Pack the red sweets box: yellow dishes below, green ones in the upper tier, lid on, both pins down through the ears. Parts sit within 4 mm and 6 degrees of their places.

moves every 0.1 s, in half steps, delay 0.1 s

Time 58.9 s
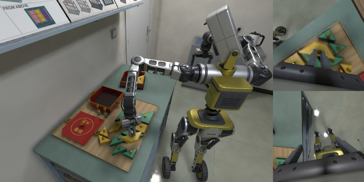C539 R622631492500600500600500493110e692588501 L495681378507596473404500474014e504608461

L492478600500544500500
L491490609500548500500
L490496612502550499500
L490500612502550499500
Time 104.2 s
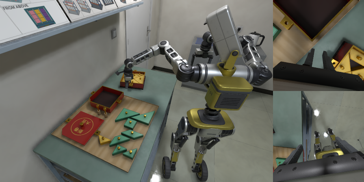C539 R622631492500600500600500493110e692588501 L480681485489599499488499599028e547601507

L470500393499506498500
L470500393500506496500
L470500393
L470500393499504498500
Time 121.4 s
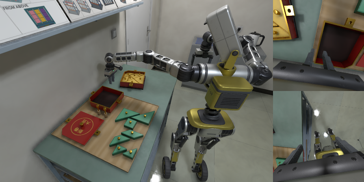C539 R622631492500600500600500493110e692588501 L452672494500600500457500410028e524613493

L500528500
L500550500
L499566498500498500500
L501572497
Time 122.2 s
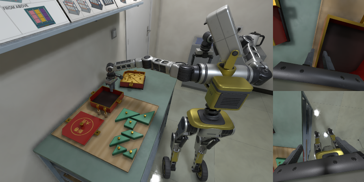C539 R622631492500600500600500493110e692588501 L452694493500600500458500409028e522624491

L500522500
L500510500
hold
hold
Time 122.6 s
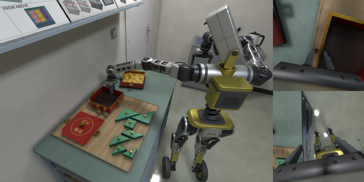C539 R622631492500600500600500493110e692588501 L452697493500600500458500409028e522626490

L501500502500500500472
hold
hold
L500500500
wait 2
L500482500
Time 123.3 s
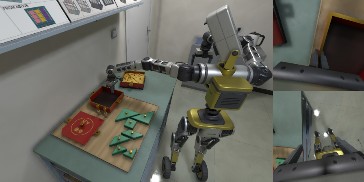C539 R622631492500600500600500493110e692588501 L452697493500600500458500409006e522626490

L501462502
L503442501498502501500
L513432507496508502500
L534436521496518502500
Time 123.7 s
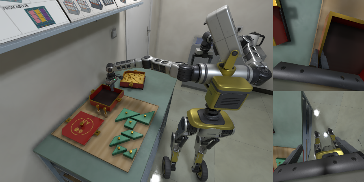C539 R621631492500600500600500493110e692588501 L452689494501600501457502410006e524620493

L555448534496528502500
L567464544496534502500
L572474545496536502500e577492550
L571486544498536501500
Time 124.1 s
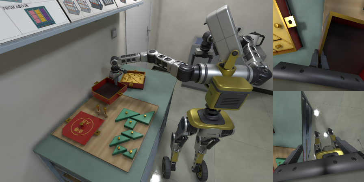C539 R622631492500600500600500493110e692588501 L464679502500600501439501421006e538615504

L570492542498536501500
L566496539496538502500
L565498538496538502500
L565498538498536501500
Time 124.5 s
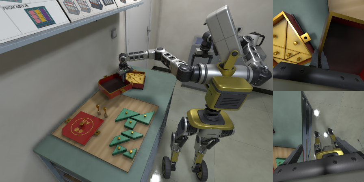C539 R621631492500600500600500493110e692588501 L479678511500600501419501441006e552614510

L563496537498536501500
L559496534498538501500
L556498533499538503500
L555498534499536503500
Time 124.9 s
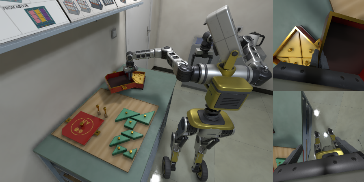C539 R621631492500600500600500493110e692588501 L492678518501600501406501466006e564613513

L553496535497536504500
L549496533497536504500
L547496532497536504500
L543498529499534503500
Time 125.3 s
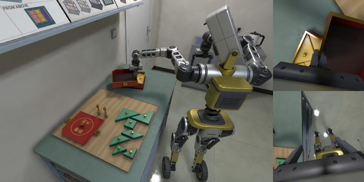C539 R622631492500600500600500493110e692588501 L503678526501600500400501493006e574613514

L537496528500532504500
L526496520500524504500
L516496514500514504500
L506498506501506502500
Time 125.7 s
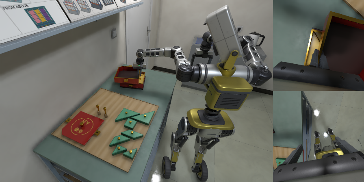C539 R622631492500600500600500493110e692588501 L510678531500600499401500514006e580613513

hold
L499496498502500504500
L500496500
hold
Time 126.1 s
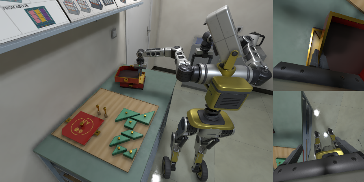C539 R621631492500600500600500493110e692588501 L511678531500600500401500516006e580613513

hold
hold
L508498507
L520500516503500505500
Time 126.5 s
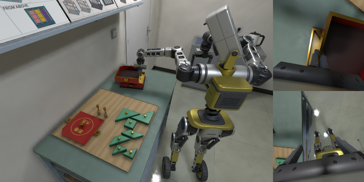C539 R621631492500600500600500493110e692588501 L511679532500600500401500515006e581613513

L532502526504500507500
L538502529504500507500
L536502529
L528502523503500505500
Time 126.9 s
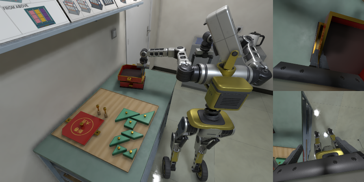C539 R622631492500600500600500493110e692588501 L519680538498600502401497515006e587614513

L516502514
L506502503
L500502500
L498504501
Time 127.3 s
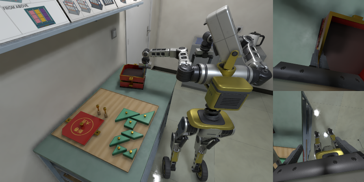C539 R621631492500600500600500493110e692588501 L521681539497600503401497515006e589614512

L500506500
L500508500
L501506497
L502500495
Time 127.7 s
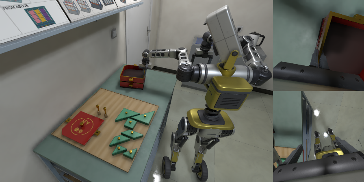C539 R621631492500600500600500493110e692588501 L521683539497600503401497515006e589616512

L503498494
hold
L500500500498500501500
L500502500496500500500
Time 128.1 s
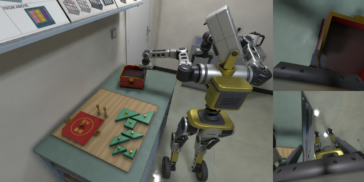C539 R621631492500600500600500493110e692588501 L521683539497600502401497516006e590616512

L498502501496500500500
L497500504498500501500
L499500503
L498502501
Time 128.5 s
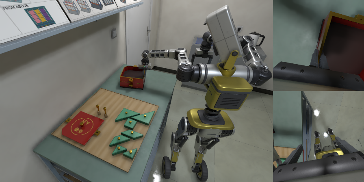C539 R622631492500600500600500493110e692588501 L521684539499600500401499516006e588616512

L500504500
hold
hold
L500498500
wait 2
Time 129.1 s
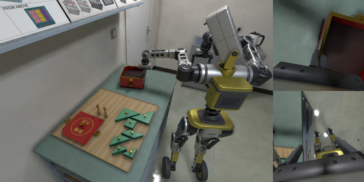C539 R622631492500600500600500493110e692588501 L521684539499600500401499516006e588616512

hold
L500496500
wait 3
L500500500500500500522
hold
hold
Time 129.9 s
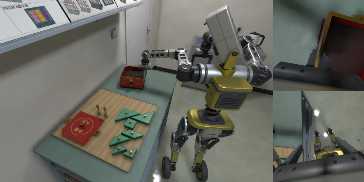C539 R622631492500600500600500493110e692588501 L521684539500600500401500516028e588616513

hold
L500498500
L500484500
L498470501
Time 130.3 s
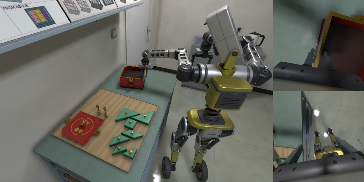C539 R622631492500600500600500493110e692588501 L521683539499600500401499516028e588616512

L498458501
L499456498
L501460497
L499470489
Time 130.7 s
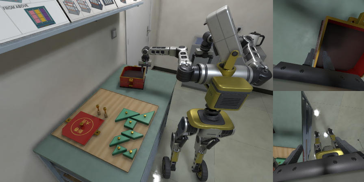C539 R622631492500600500600500493110e692588501 L521674539499600500401499516028e589611512

L499482464
L497490436
L498496411
L496500395
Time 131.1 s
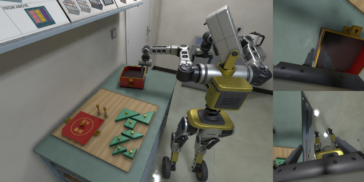C539 R622631492500600500600500493110e692588501 L521671526499600500401499516028e592609512

L495500389
L495500389499502498500
L496500386
L496500386
